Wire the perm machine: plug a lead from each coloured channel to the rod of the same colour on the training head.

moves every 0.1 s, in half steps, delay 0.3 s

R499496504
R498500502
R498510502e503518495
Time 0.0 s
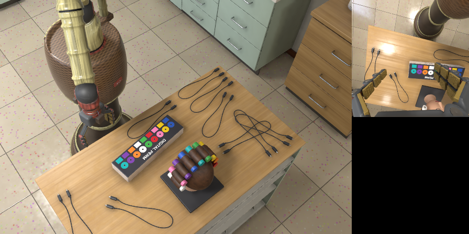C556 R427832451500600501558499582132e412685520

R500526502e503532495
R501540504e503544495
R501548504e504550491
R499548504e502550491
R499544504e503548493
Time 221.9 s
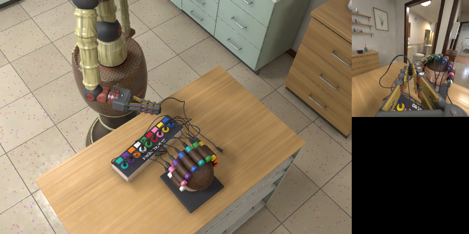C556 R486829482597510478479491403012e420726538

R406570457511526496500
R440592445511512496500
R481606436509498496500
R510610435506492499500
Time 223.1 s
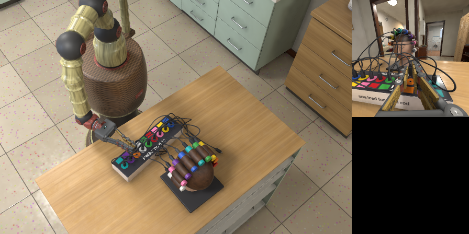C556 R460870456584505446446500416012e406763508

hold
hold
R501498504
R503498505
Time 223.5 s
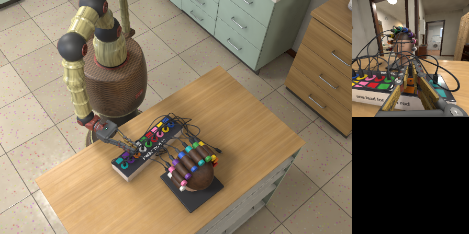C556 R461871456584506445445500416012e406764508

hold
hold
hold
R497500505
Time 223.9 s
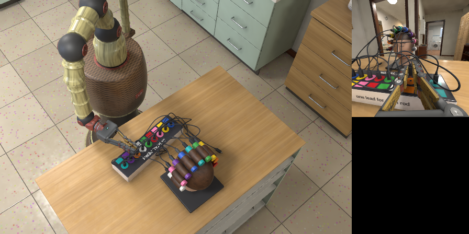C556 R461872456584506445445500416012e406764508

R495506505
R495508505
R496508503
R498508502
R500508502
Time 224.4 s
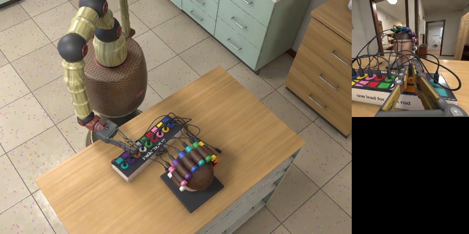C556 R461872456584506446445500416012e406765507

R500508502
R501512504
R501514504
R503514504
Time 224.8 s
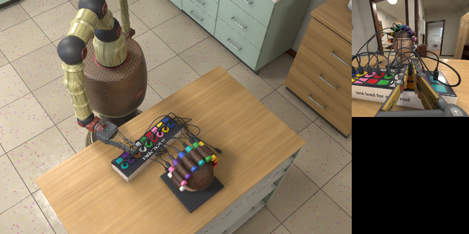C556 R460874456584505445445500416012e406767506

R502512502
R502510502
R503500504
R503496504
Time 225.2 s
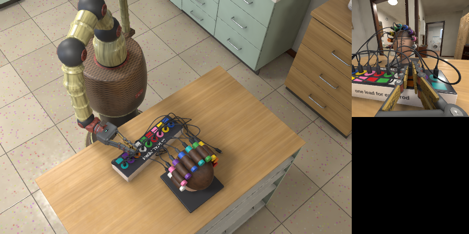C556 R460876457584504445445499416012e405769505

hold
hold
hold
R501498504500500500510
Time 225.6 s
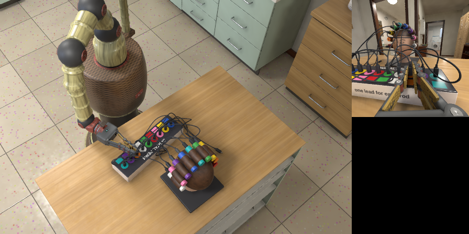C556 R460877456584505445445499416012e405769505

R501498504500500500509
hold
hold
hold
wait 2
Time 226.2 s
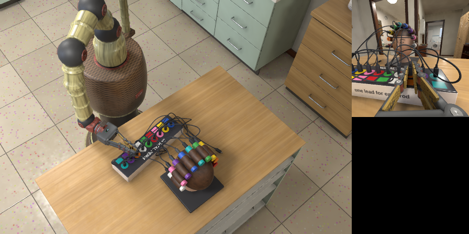C556 R460877456583506445445499416012e405769506

R500498500
R495494505
R474476522500502500500
R449452541500504500500
R446418556500508500500
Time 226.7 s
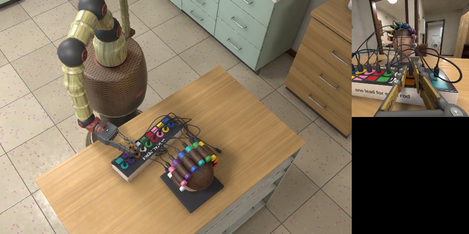C556 R460877457583506445445500416021e405769506

R459392563498512500500
R478376562496512501500
R493374558492506502500
R525378552486496503500
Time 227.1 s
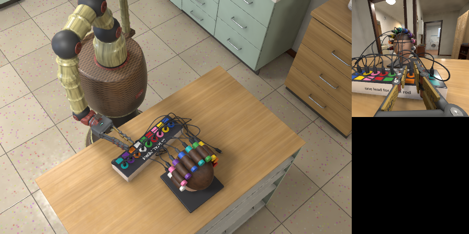C556 R452869463582506442442500418021e400761513

R557388550485486505500
R594410543481468508500
R619434534476452513500
R631458525471436520500
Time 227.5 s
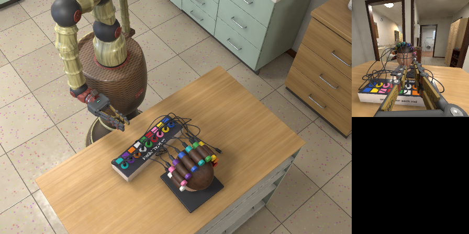C556 R451845475578505438438495422021e403738532

R632474519467428529500
R627486514462422534500
R623494512456420537500
R616500512451418538500
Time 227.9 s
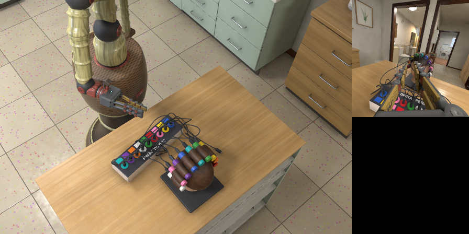C556 R470832481590505456458480411021e416727539

R614504508447420539500
R611510504442422538500
R611514503438424539503
R608520499436426537500
